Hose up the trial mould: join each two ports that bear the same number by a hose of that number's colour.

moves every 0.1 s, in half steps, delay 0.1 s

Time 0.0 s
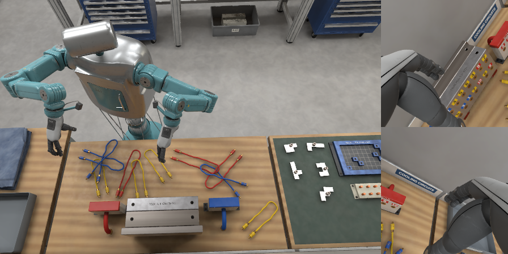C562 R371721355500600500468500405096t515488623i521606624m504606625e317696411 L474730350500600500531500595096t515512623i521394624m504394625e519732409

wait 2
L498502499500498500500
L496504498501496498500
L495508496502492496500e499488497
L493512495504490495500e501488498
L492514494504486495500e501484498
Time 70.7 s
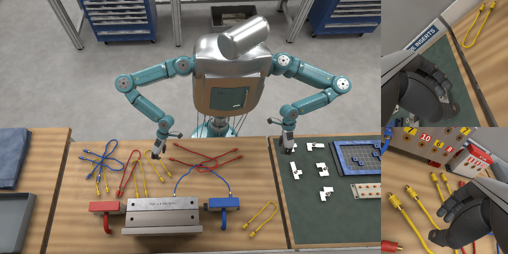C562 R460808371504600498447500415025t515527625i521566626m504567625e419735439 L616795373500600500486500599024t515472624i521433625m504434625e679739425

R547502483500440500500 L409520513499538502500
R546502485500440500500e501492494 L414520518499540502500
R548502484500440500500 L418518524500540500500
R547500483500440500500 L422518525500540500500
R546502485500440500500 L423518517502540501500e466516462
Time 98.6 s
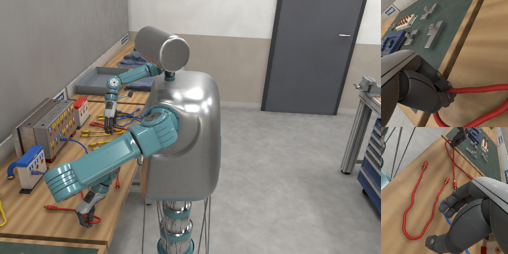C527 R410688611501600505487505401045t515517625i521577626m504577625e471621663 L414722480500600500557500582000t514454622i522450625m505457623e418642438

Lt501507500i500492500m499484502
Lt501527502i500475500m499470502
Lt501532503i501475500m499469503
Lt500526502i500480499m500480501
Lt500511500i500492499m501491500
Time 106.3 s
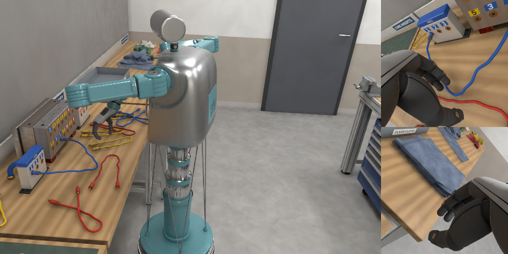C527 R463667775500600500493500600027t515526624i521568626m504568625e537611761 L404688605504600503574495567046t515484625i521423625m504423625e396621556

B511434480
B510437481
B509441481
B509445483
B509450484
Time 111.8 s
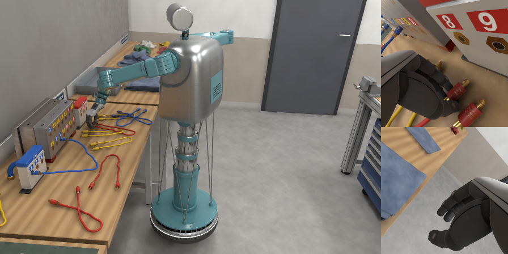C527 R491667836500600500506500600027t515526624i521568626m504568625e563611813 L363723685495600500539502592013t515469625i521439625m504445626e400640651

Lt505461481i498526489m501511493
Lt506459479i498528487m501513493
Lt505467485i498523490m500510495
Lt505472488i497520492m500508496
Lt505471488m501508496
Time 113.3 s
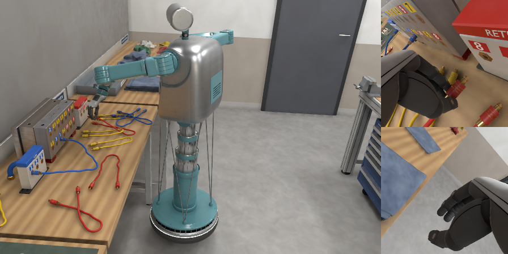C527 R491667836500600500506500600027t515526624i521568626m504568625e563611813 L368705684494600502539501592007t515465624i520441626m504446625e396629642

L520438433508494501500m501513493e499454413
L511456408511492500500
L506470398511490500500
L504490393511490500500
L502504393511490500500
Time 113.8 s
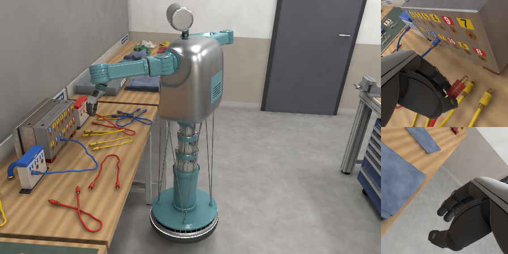C527 R491667836500600500506500600027t515526624i521568626m504568625e563611813 L370694661491599511533492594007t516465624i520441626m504446625e400621615

L501520394509490499500
L499530400508492501500e548498417
L493538419508492501500e537500443
L487540442506494500500e525504466
L480542465502496501500e507510492
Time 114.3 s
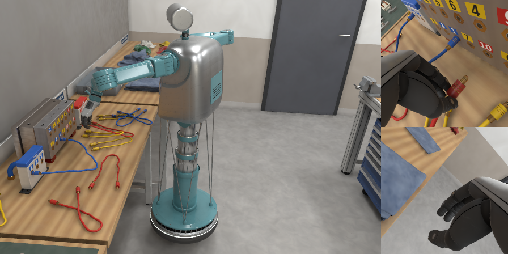C527 R491667836500600500506500600027t515526624i521568626m504568625e563611813 L369702638490598518525485596007t516465624i520441626m504446625e410621596

L478538484
L485524495500498500500
hold
hold
hold
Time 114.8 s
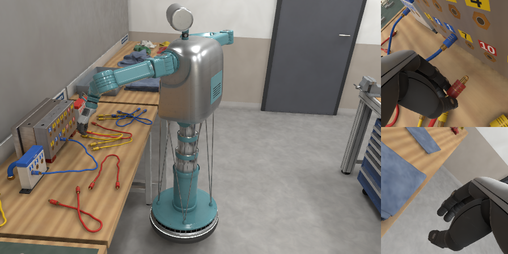C527 R491667836500600500506500600027t515526624i521568626m504568625e563612813 L366707636490598518524485596007t516465624i520441626m504446625e410623597

L485500501501502498500
L470500502501502496500
L463500502500502494500
L468502501
L481500500
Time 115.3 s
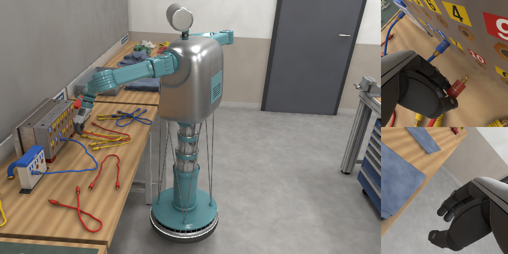C527 R491667836500600500506500600027t515526624i521568626m504568625e563612813 L359708637493598519524484596007t516465624i520441626m504446625e408624600

hold
L500498500500500500500
hold
L497500501
L488502504
L477502505501500498500
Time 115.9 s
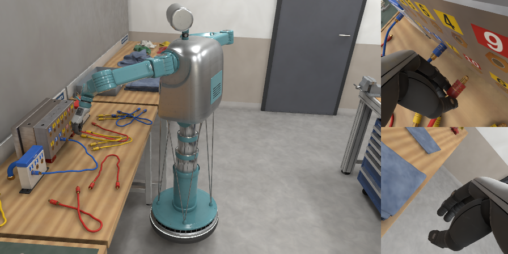C527 R491667836500600500506500600027t515526624i521568626m504568625e563612813 L358708637493598518524484596007t516465624i520441626m504446625e407624601

L476502502
L480500502
L482498502500498500500
L482496502
L482494504499496502500
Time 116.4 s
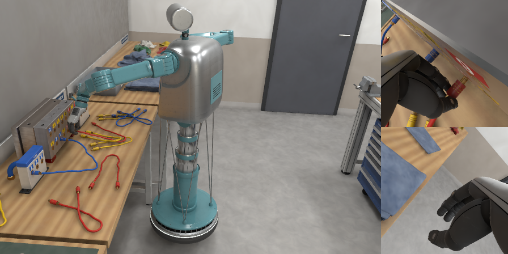C527 R491667836500600500506500600027t515526624i521568626m504568625e563612813 L353708637494598519523483596007t515465624i520441626m504446625e405624605

L481494506501496503500
L485496505
hold
hold
hold
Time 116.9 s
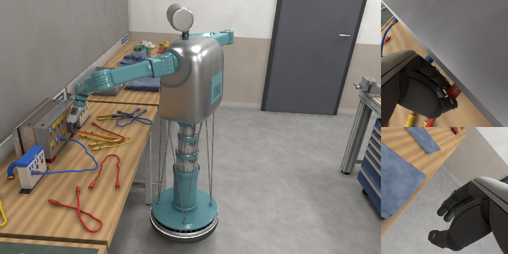C527 R491667836500600500506500600027t515526624i521568626m504568625e563612813 L352708638494598518521483596007t515465624i520441626m504446625e405625606

Lt505464482i500526488m501511494
Lt503481493i500513495m501501498
Lt501502499i501497499m500490500
Lt500510500i501492499m500488500
Lt501511500i502492499m500487500
L496498501t502510501i502494500m500493501
Lt501503500i501497500
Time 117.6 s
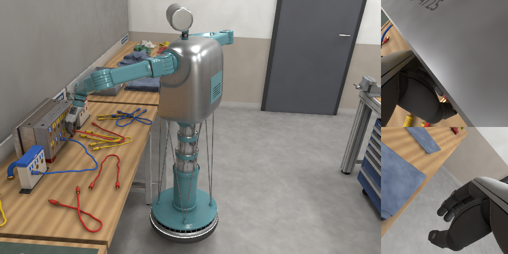C527 R491667836500600500506500600027t515526624i521568626m504568625e563612813 L350707638493598519522483596028t515475624i521432625m504432625e404625606

Li500500501
L505500498499494502500t500498500
L514502496499486504500
L521504495499480504500i500501500
L522504493499478504500
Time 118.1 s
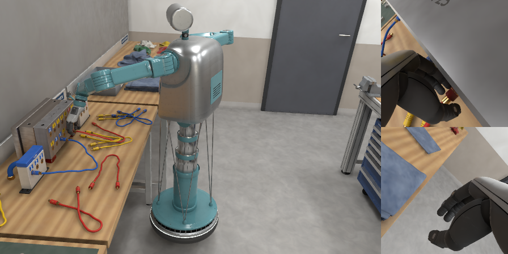C527 R491667836500600500506500600027t515526624i521568626m504568625e563612813 L353707638489598518514484598028t515474624i521431626m504431626e405625605

L517504495499482502500e500496500
hold
L502500501500498500500
hold
Lt500496500i500506500m500505500
hold
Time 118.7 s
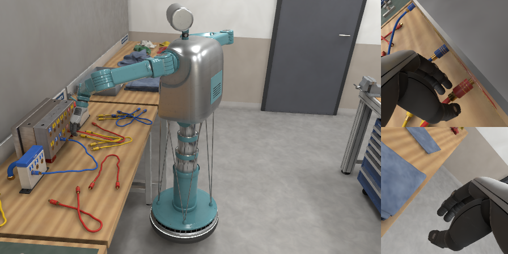C527 R491667836500600500506500600027t515526624i521568626m504568625e563611813 L355708637487598517506484599028t515474624i521432626m504432626e405625605

Lt500496500i500507500m500506500
Lt500496500i500507499m500506499
Li500507500m500506500
Lt499499500i500506500m500505500
Lt500502500i500505500m500505500
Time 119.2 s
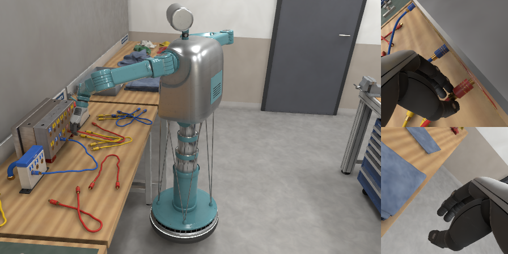C527 R491667836500600500506500600027t515526624i521568626m504568625e563611813 L355708637487598516506484599013t516469624i521443626m504441625e405625605

Li500506500m500505500
Lt500501500i500502499m500505500
Lm500505500
Lt501486497i499511496m500503498
Lt502477492i498517493m500504496
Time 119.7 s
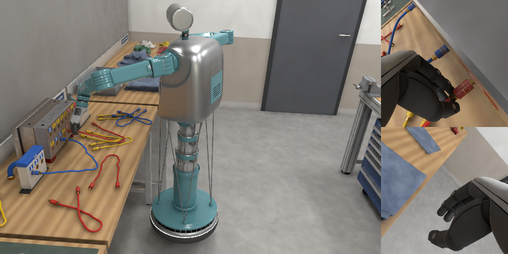C527 R491667836500600500506500600027t515526624i521568626m504568625e563611813 L355708637487598516506484599010t515471625i522445626m504448626e405625605

Lt502477492i498517493m500505496
Lt502478492i498518493
Lt502478492
Lt503477492i499519492m501507497
Lt503476491i500521491
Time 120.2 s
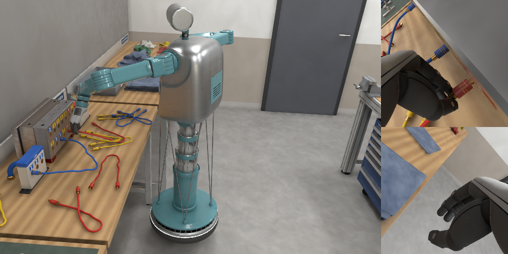C527 R491667836500600500506500600027t515526624i521568626m504568625e563611813 L355708637487598516506484599005t515467624i519446626m504448624e405625606

L499500497499500496500t503474490m501508496
L497498497500500489500t503473489i500522490
L492496497500500489500t503472489i499523490m500509496
L487494502t504471488
L482494504502500501500t504467485i497526487m501511494
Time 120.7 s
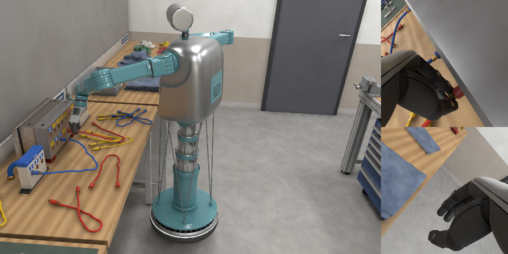C527 R491667836500600500506500600027t515526624i521568626m504568625e563611813 L355708636493599516505484599005t514468624i521448626m504448625e404625607

L477492505t506462482i496529485m502513493
L475492506502500505500t506458479i496531483m502514493
L469492508t507455476i496533481m502515492
L469492508502500507500t508455475i495534480
L476494508t508454475m503515492
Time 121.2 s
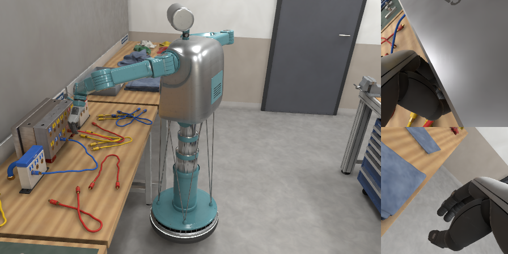C527 R491667836499600500506500600027t515526624i521568626m504568625e563611813 L353707636493598516504484599004t513467624i521448626m502449625e403625608

L485494505502500505500m503516491
L499498502502500501500
L506502500501500498500
hold
hold
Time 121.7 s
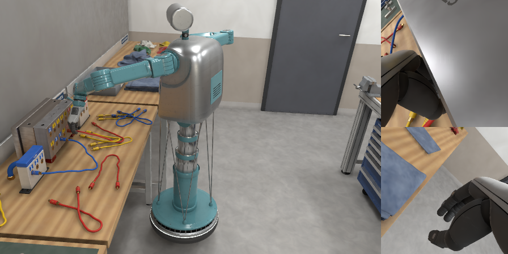C527 R491667836500600500506500600027t515526624i521568626m504568625e563611813 L353708636494598516504484599003t513467624i522449626m505449625e404625607

Lt507460480i495530484m500514492
Lt506466485i496525487m500512494
L497498501t506463483i495527486m500513493
L492496504501500503500t505469488i496523489m500511495
L486494504501500504500t505471489i497522490m500510495
L479492505t505466486i496524488m500511494
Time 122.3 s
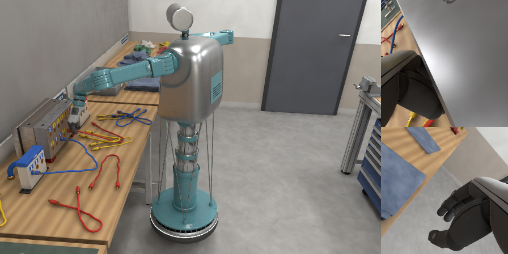C527 R491667836500600500506500600027t515526624i521568626m504568625e563611813 L353708636493598516504484599004t513467625i522449626m505450626e404625608

L476492507501500504500t506462483i496527486m500513493
L479492505t508458479i496530484m500514492
L479492505502500505500t509455476i495533481m501516491
Lt510453474i495534480m501516490
hold
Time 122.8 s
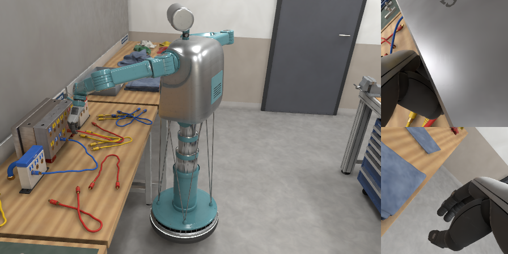C527 R491667836499600500506500600027t515526624i521568626m504568625e563611813 L353707636493598516505484599003t511467625i522449626m504450626e404625608

hold
L476490508
L471490509502500507500
L473490512502494507500
L473488512502488505500
L471488511502496501500
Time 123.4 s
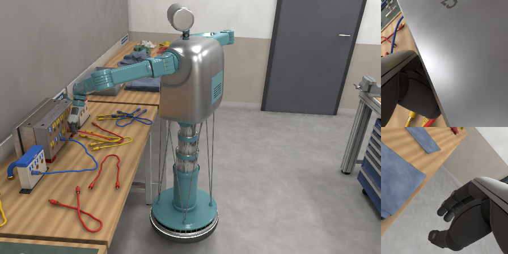C527 R492667836499600500506500600027t515526624i521568626m504568625e563611813 L353707636493598516501484599003t511466625i522449626m504449626e403626609

L469488508503508499500
L472488507502516505500
L472490507504514514500
L474490508504504518500
L475490510503492516500
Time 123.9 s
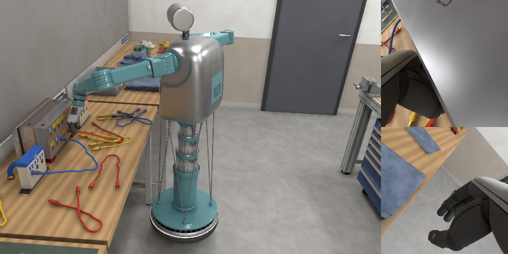C527 R492667836499600500506500600027t515526624i521568626m504568625e563611813 L353707636493598517509484598003t511467625i521448626m504450626e404625607

L473490512502492507500e494492511
L471488511502496501500e490490518
L471488511504500501500
hold
hold
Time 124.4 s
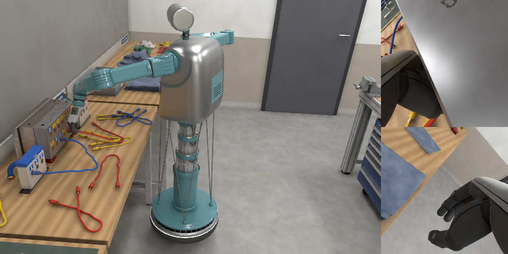C527 R492667836499600500506500600027t515526624i521568626m504568625e563611813 L353707636493598517505484599003t511466625i522449626m504449626e403625608

hold
L470488513502498507500
L469488515502494507500
L469488515502490505500
L470486513504498501500
L469486510503508499500
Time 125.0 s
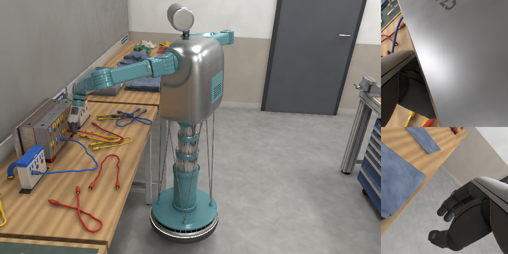C527 R492667836499600500506500600027t515526624i521568626m504568625e563611813 L353707637494599516501484599003t511466624i522448626m504449626e403625610

L469488510502514505500
L471488509504514514500
L471490509504504518500
L473490512503492516500
L472488513504492508500
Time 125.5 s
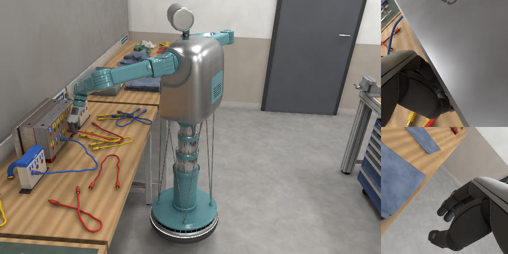C527 R492667836499600500506500600027t515526624i521568626m504568625e563611813 L353707636491598516507484599003t511466624i521448626m504449626e404625607

L470488513504496501500
hold
L470488513502500505500
hold
hold
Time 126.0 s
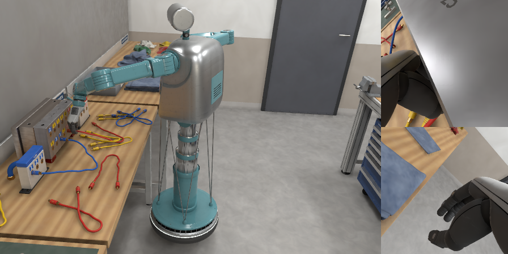C527 R492667836499600500506500600027t515526624i521568626m504568625e563611813 L353707636493598516505484599003t511466624i522448626m504449626e403625608

L466486513
L463486514
L462486516504494508500
L462486516504490508500
L462484516503498503500
L461484514504508501500
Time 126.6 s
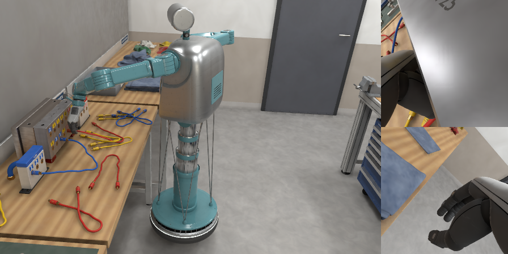C527 R492667836499600500506500600027t515526624i521568626m504568625e563611813 L353707637494599516501484599003t511466624i522448626m504449626e403625610

L462484512504514508500
L464486511504514514500
L466486513504504518500
L465488515504492518500
L463486514505492510500
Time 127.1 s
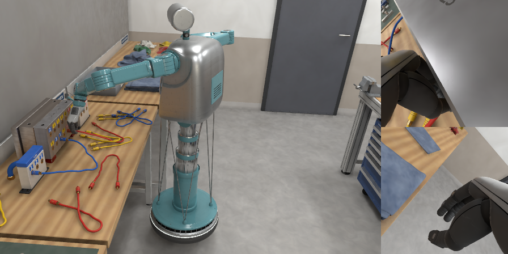C527 R492667836499600500506500600027t515526624i521568626m504568625e563611813 L353707636491598516507484599003t511466624i521448626m504449626e404625608

L463484514503498503500
L463484514503500503500
hold
hold
L475490510502500505500
L485494507501500503500
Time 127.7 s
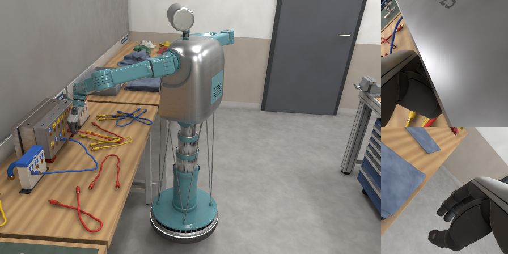C527 R492667836499600500506500600027t515526624i521568626m504568625e563611813 L353707636493598516505484599003t511466624i521448626m504449626e403625608

L496496505
L504500501500500500500
L504500501
hold
hold
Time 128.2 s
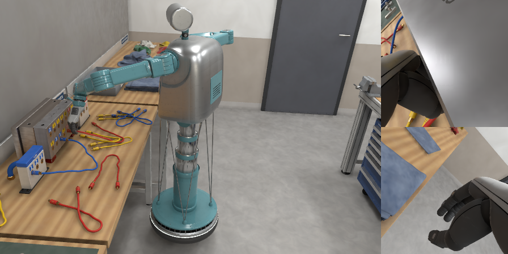C527 R491667836500600500506500600027t515526624i521568626m504568625e563611813 L353708636494599516504484599002t511466624i522449626m504449626e404625607

L501500503t510455475i495532481
L502498501t508465484i497521490m501509494
L508482501497500501500t505489496i499501497m500494498e499484496
L521462501496500501500t504508500i500487500m500485500
L543452498487500500500t504511500i500488498m500483500
L558450497482500502500t501511500i500484499m500486501
